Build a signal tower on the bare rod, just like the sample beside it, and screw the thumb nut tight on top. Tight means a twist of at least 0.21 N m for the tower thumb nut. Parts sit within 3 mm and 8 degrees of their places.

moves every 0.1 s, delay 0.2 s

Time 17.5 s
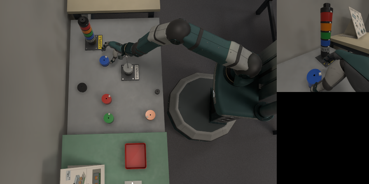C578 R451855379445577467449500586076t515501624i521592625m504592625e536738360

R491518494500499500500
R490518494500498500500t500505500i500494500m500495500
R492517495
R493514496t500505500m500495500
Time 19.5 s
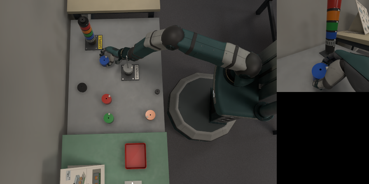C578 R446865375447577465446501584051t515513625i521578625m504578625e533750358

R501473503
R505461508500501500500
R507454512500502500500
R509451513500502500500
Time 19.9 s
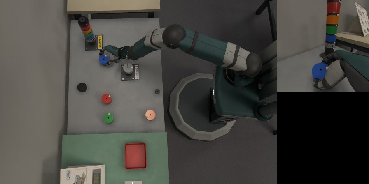C578 R446860376446577466446500584051t515513624i521578626m504578625e534745358

R510449512500502500500
R512449509500502500500
R513450506500502500500
R515450503
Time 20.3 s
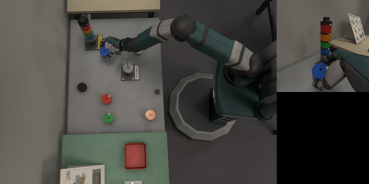C578 R450840381445577468449500586051t515513624i521578626m504578625e541727359

R517450500500501499500
R518450496
R520452491
R522455485500499500500
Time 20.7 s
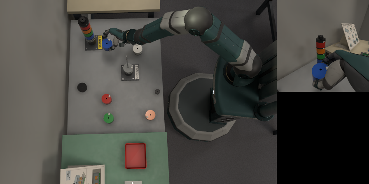C578 R456819383444577469451500587050t515513624i521578626m504578625e552710357

R524458480500498500500
R526462475500497500500
R527468470500496500500
R528478465499495499500
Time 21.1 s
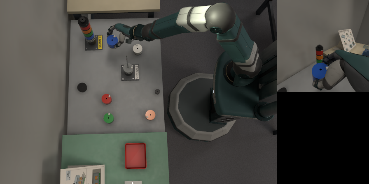C578 R466800378444577469450500587050t515513624i521578626m504578625e566696351

R528487464499495499500
R523498469500495500500
R516506477500496500500
R507507487
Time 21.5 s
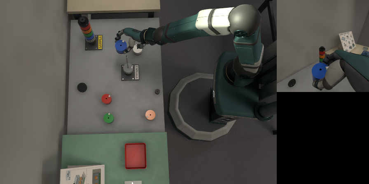C578 R478790365447577465446500584050t515513624i521578626m504578625e581687343

hold
hold
R500500499
hold
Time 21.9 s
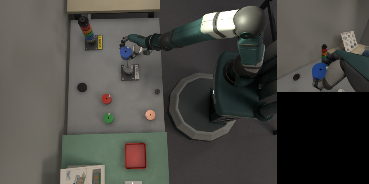C578 R482792359448577464443500582050t515513624i521578626m504578625e583686342

hold
R500506500
R500512500
R500514500
R500511500
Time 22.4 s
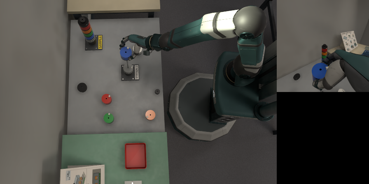C578 R482792359448577464443500582050t515513624i521578626m504578625e582686342

R501511500
R501513500
R500523500
R500533500
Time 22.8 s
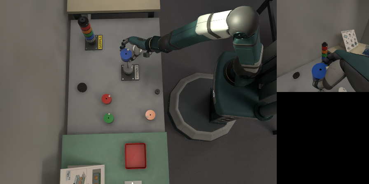C578 R482798359448577464443500582050t515513624i521578626m504578625e578688343

R500540500
R500542500
R500543500
R500544500
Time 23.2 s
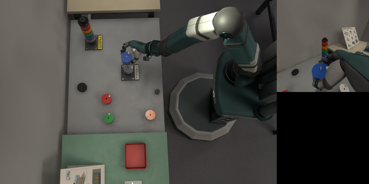C578 R482810359448577464443500582050t515513624i521578626m504578625e568694345

R500543500
R501542500
R500534501
R500525501t501510499i499493499m501496499
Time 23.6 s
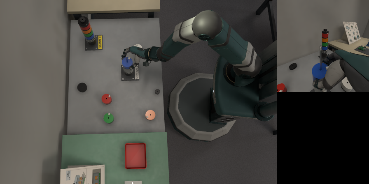C578 R482828359448577463443500582050t515513624i521578626m504578625e554706349

R500512500t500503500i500498500m500499500
R501504500t500499500i500501500m500501500
Rt500497500i500503500m500503500
Rt500495500i500505500m500505500
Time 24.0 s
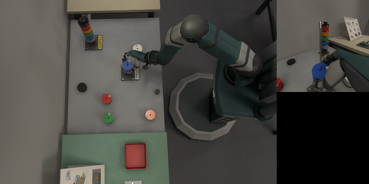C578 R482839359448577463443500582051t515512624i521578626m504578626e546715351

Rt501491500i500511500m500510500
Rt501495500i500508500m500508500
Rm500504500
Rt500501500
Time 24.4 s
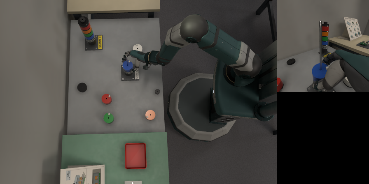C578 R482839359448577464443500582059t514508624i521582626m504582626e546715351

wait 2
R504499497
R508498494500499500500
R508498496500500500500
R506499501
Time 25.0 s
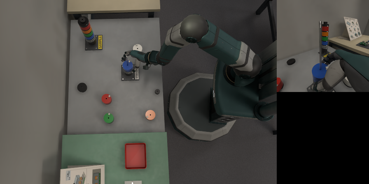C578 R483839358448577463443500582068t515505624i521589626m504588626e546715351

R507500503500501500500i500498500
R508500503500501500500
R508501502500501500500
R508502502500501500500
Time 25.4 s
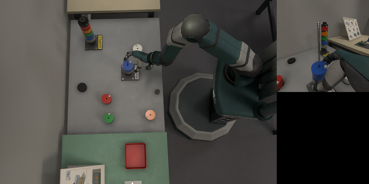C578 R486839358448577464443500582069t515505624i521590626m504588626e547714351

R509503501i500497500
R510503499
R509503498i499497500
R509503497
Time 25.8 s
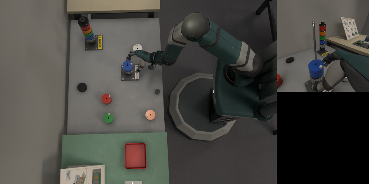C578 R489839359447577464444500583069t515505624i521590625m504588626e547714352

R509503495i500497500
R508502495
R509502500500501500500
R508501505500502500500
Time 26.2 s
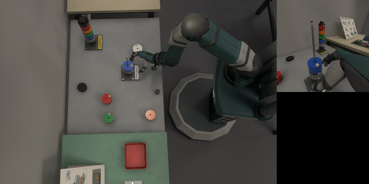C578 R493841358447577464444500583069t515505624i520589625m504588626e547714352

R505500506i501500500
Ri500502500
hold
hold
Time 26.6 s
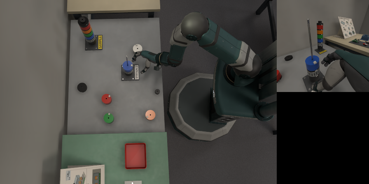C578 R496841359446577465446500584067t515505624i521586625m504588626e547715353

R509492497500499499500t500496500i500504500m500504500
R517483491501498498500i500504500
R520474480502495498500
R515472469502492498500
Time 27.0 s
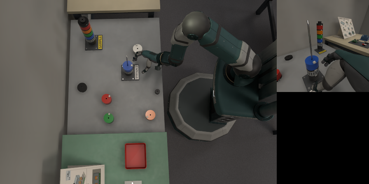C578 R499839359447578465445500584072t515504624i521590625m504590626e548713353

R500479460502488498500
R484488455502486497500
R472496455501486498500
R467500456501487498500
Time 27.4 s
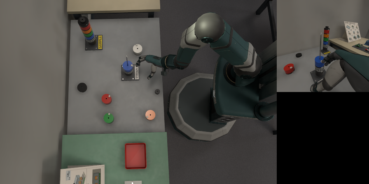C578 R502830345455580461434499575076t515501624i521592625m504592626e556703346

R465505458501488499500
R463509459501489499500
R462513461501491499500
R462515463501491499500
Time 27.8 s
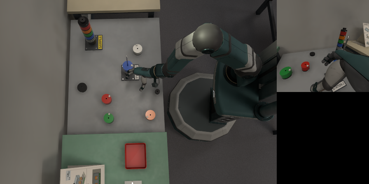C578 R491830330463582456423500564076t515501624i521592625m504592626e555703336

R463517464501492500500
R464519465500493500500
R464523466500494500500
R466526468501494500500
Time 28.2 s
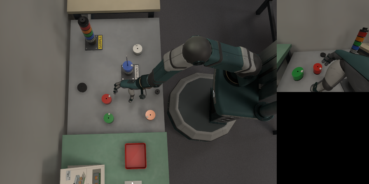C578 R474837313471583453415500552076t515501624i521592625m504592626e547711329

R469528470501494500500
R474529473501495500500
R481526480501496500500
R488521486501497500500
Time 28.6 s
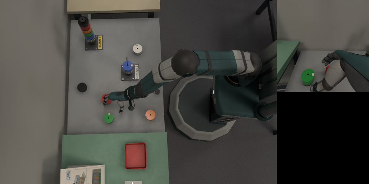C578 R461848300476584452410500544076t515501624i521592625m504592626e539724322

R494511494
R498504498
hold
hold
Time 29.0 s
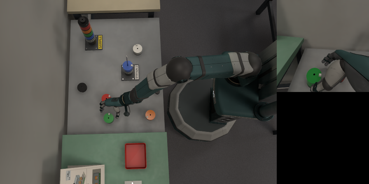C578 R456855294478585452409500541076t515501624i521592625m504592626e535734319

R499507497
R497514494500499500500
R496518492
R496519492500499500500t500505500i500495500m500495500
R497517493500499500500
